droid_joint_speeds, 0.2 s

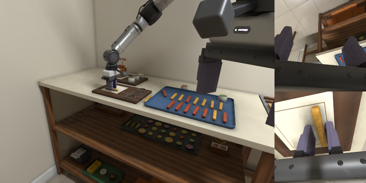R joints 31 49 -72 55 75 -46 -120, 415 -509 40, 0 0 -100, 82 58 0, 24. L joints 29 36 -44 104 46 -100 44, 461 230 266, 0 0 -100, 0 -100 0, 94. Torso joints 671. Base. Camera 680 353 346, -42 -84 -35, -90 44 4

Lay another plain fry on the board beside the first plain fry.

[-0.01, 0.30, -0.14, 0.63, -0.19, -0.02, 0.97, 0.75, -0.01, 0.01, 0.00, 0.01, 0.00, 0.00, 0.00, 0.00, 0.001, 0.000, 0.000, 0.00]
